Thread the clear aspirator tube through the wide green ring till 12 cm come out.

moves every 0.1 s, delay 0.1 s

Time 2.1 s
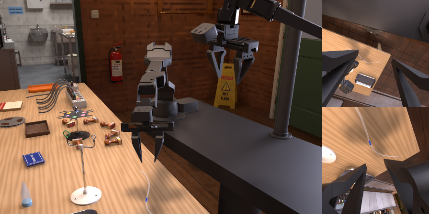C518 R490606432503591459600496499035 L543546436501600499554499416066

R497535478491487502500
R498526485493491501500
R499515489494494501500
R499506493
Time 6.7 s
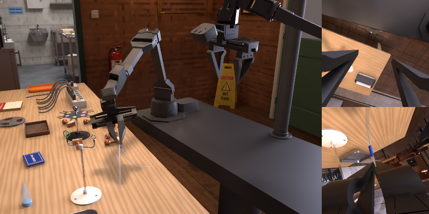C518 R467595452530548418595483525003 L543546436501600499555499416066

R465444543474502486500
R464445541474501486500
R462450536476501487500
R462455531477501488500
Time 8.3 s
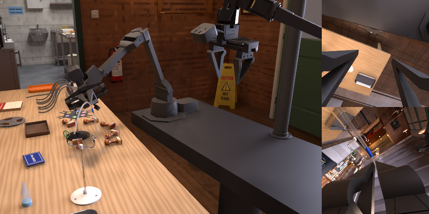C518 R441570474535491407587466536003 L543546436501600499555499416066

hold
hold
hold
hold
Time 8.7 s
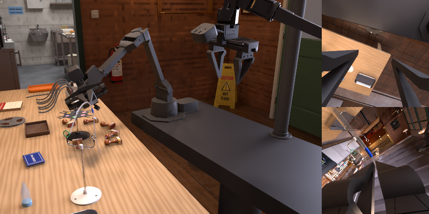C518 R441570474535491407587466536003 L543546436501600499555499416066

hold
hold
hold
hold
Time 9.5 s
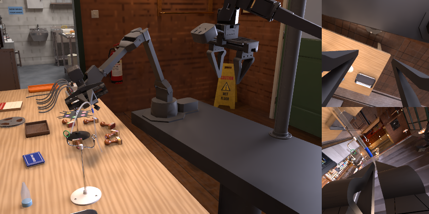C518 R441570474535491407587466536003 L543546436501600499555499416066

hold
hold
hold
R499488498497500502500
R500485497
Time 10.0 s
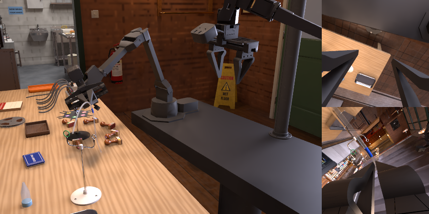C518 R441570474535491407587466536003 L543546436501600499555499416066

R501480494497500503500
R502476491
R502478487
R501481484498501502500
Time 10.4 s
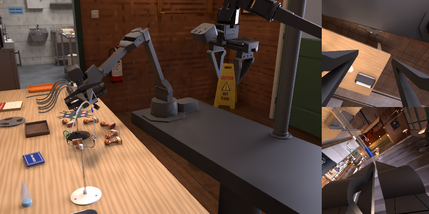C518 R441569473535491407587466536003 L543546436501600499555499416066

R500481483
R499482483
R499484485
R498487487
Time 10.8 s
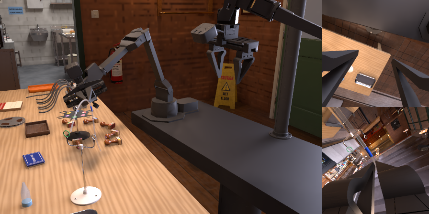C518 R442566468535492407587467535003 L543546436501600499555499416066

R498489490
R497490493
hold
hold
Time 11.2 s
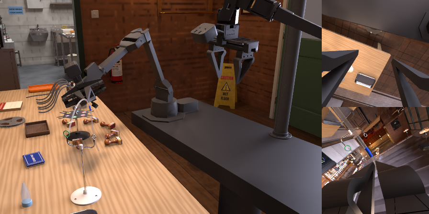C518 R442565465534492407587467535003 L543546436501600499555499416066

R499491497
hold
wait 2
R499490496
R499491495
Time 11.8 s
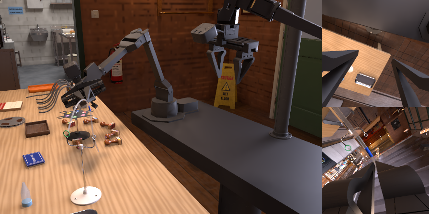C518 R441566465534492406587467535003 L543546436501600499555499416066

R498491493
R498492492
R498493491
R498495491
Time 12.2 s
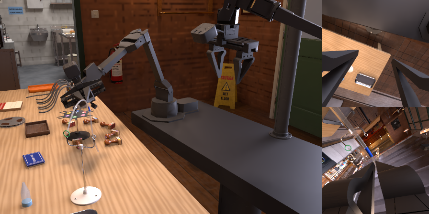C518 R441566464534492406587467535003 L543546436501600499555499416066

R498497491
R497499490
R496502489
R496507486499500501500
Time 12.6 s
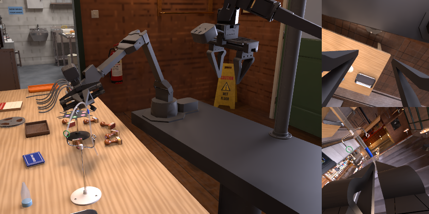C518 R441567462534492406587466535003 L543546436501600499555499416066

R496511483500500500500
R495514479503500500500
R493514474506500499500
R492513470510500498500
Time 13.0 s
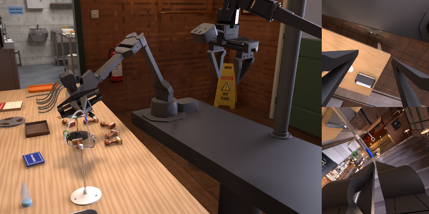C518 R439573457534493406587465534003 L543546436501600499555499416066

R491512467513500498500
R490508465514500498500
R490504466514500498500
R491499470513500499500
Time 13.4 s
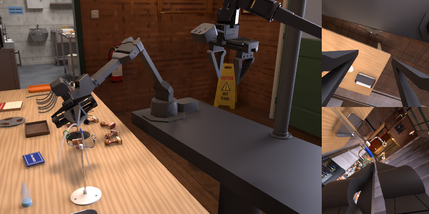C518 R437580448535506406585455529003 L543546436501600499555499416066

R492495474510500500500
R494492480507500501500
R496490486504500501500
R498490491
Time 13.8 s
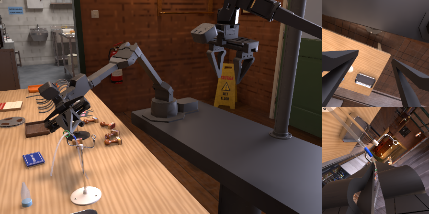C518 R434582440535518408583448521003 L543546436501600499555499416066

hold
hold
hold
hold
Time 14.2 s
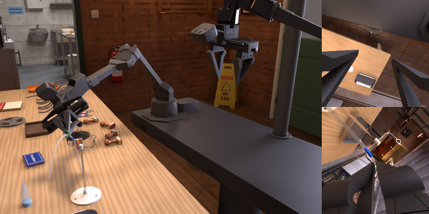C518 R434583438535521409583447520003 L543546436501600499555499416066

R499488498498500502515
hold
hold
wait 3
R500487499497500501503
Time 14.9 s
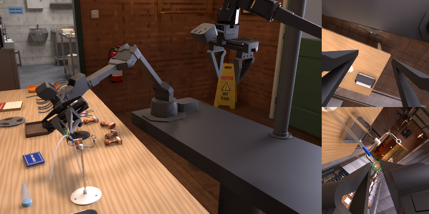C518 R434583438535521409583448520018 L543546436501600499555499416066

R499482505
R498477513496500502508
R495473526
R490464538496501502508
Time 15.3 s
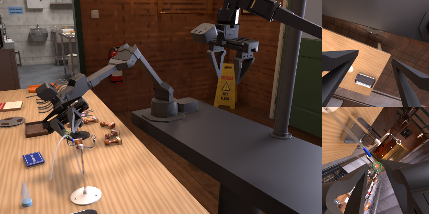C518 R434584439536521409582447520029 L543546436501600499555499416066

R487459546
R487461548496501503505
R490465543
R494469536
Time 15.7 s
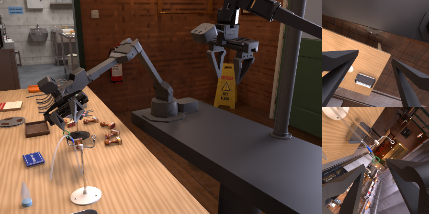C518 R431580451535521409583447519042 L543546436501600499555499416066

R498472527
R500475519
R501476511
R502478506497499503503
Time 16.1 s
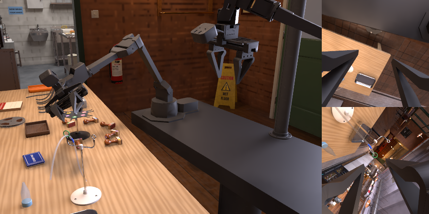C518 R428577460535521409583447519042 L543546436501600499555499416066

hold
hold
hold
hold
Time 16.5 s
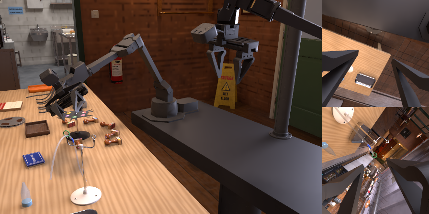C518 R428577461535521409583447520045 L543546436501600499555499416066

hold
hold
hold
hold
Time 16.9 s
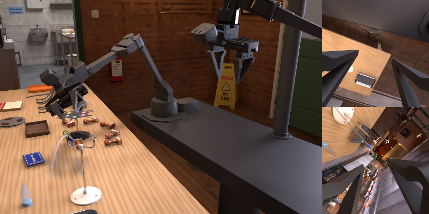C518 R428577461535521409583447520045 L543546436501600499555499416066

hold
hold
hold
hold
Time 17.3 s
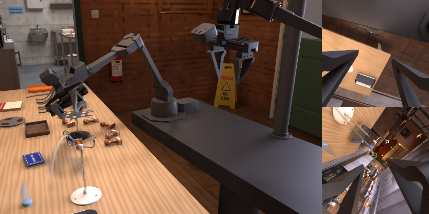C518 R428577461535521409583447520045 L543546436501600499555499416066

done
